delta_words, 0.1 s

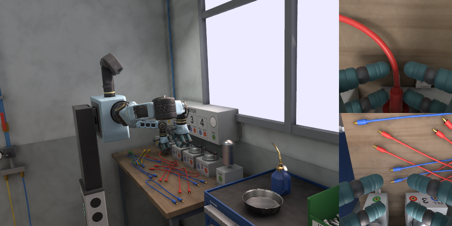R 39 434 1359, -1 100 0, -43 0 90, 23, tips 19 -20 109, 19 20 109, -19 20 109, -19 -20 109. L -86 652 1955, 1 100 0, -46 0 89, 13, tips 19 16 108, 19 -14 107, -19 -16 107, -19 16 108. Base. Camera 674, -1 17 99, 100 7 0

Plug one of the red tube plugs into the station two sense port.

R right 0 open 1t500500500i500500500m500500500r500500500 L left 5 up 4 near 2 tipaway 0 open 14t500504501i500492502m500495502r500506502 B500500500
